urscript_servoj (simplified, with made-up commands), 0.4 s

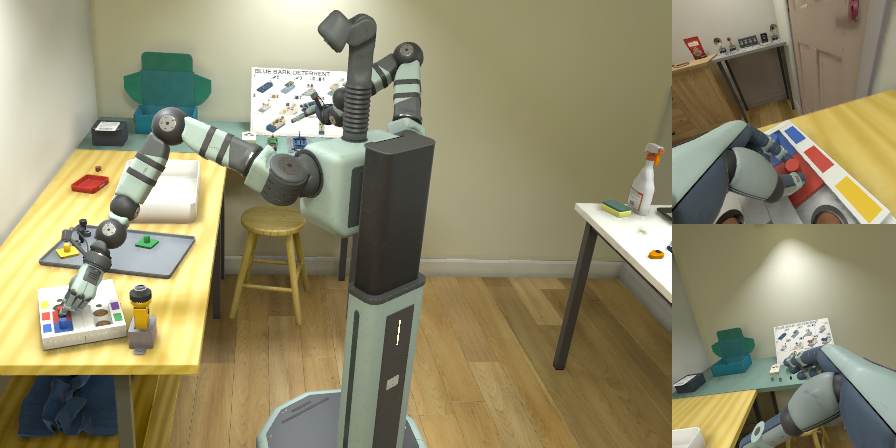R joints 152 32 40 140 68 49 84, 522 -206 312, 80 42 -42, 54 -82 20, 81, tips 13 -10 103, 18 89 104, 3 90 105, -11 90 102. L joints 119 31 -45 100 18 0 120, 241 705 48, 28 51 -81, 89 -45 3, 5, tips 13 -27 105, 13 -52 105, 6 -38 53, -9 -36 46. Torso joints 685. Base. Camera -1135 1197 911, 65 -63 -41, -67 -74 7
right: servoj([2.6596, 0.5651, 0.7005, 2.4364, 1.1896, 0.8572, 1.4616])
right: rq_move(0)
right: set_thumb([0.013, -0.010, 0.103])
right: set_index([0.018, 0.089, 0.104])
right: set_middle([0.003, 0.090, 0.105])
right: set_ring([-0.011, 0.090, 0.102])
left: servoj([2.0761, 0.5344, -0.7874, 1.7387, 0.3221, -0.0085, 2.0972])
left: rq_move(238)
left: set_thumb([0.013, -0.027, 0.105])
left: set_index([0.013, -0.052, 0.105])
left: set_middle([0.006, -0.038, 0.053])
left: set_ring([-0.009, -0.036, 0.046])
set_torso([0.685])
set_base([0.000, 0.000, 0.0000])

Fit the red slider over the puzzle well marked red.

right: servoj([2.6594, 0.5640, 0.7006, 2.4361, 1.1900, 0.8572, 1.4624])
left: servoj([2.0791, 0.5334, -0.7900, 1.7366, 0.3210, -0.0145, 2.0931])
left: rq_move(227)
left: set_thumb([0.014, -0.024, 0.105])
left: set_index([0.014, -0.056, 0.105])
set_base([0.000, 0.000, 0.0002])
